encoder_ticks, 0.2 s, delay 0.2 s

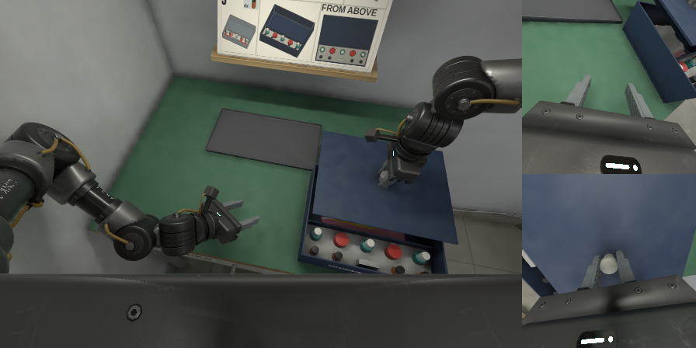R joints 94 48 -115 118 -69 -9 81, 432 -324 126, 0 0 -100, 98 -21 0, 27. L joints 63 26 -144 122 48 -43 61, 367 40 50, 47 -67 -58, -73 -66 18, 62. Torso joints 811. Base. Head 0 60. Camera 117 0 690, 50 0 -87, 0 -100 0
3112,2593,735,3395,1268,1949,2965,27,2763,2347,413,3433,2594,1564,2745,62,811,0,0,2048,2049,2730

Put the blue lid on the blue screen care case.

3109,2587,714,3528,1261,1893,3101,0,2764,2348,413,3436,2595,1563,2744,62,809,0,0,2048,2050,2730
